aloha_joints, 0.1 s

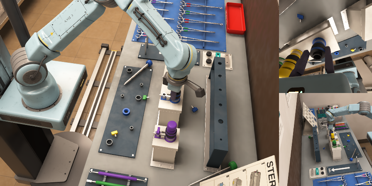R joints -36 50 -63 92 25 81 133, 604 -4 158, 0 0 -100, -24 -97 0, 45. Torso joints 575. Base. Camera 597 -623 917, -12 62 -77, 98 19 0
[-0.632, 0.881, -1.108, 1.606, 0.429, 1.417, 2.322, 0.62, 0.575, 0.000, 0.000, 0.000]

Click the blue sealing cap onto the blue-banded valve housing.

[-0.629, 0.880, -1.107, 1.609, 0.429, 1.414, 2.317, 0.62, 0.575, 0.000, 0.000, 0.000]
